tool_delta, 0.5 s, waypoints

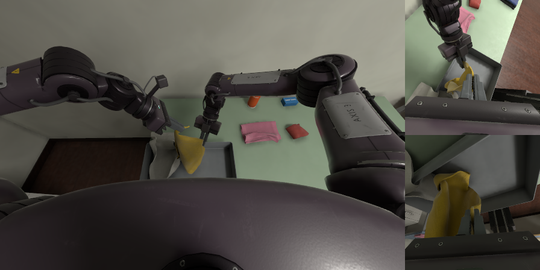R 0 588 269, -25 80 -54, 92 2 -39, 5. L -77 398 239, 59 81 4, 36 -22 -91, 3. Base. Head 0 62. Camera 806, 0 88 47, 100 0 0

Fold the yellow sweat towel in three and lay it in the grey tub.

R504530482517502525495 L497499505505496462497 B500500500 E497500
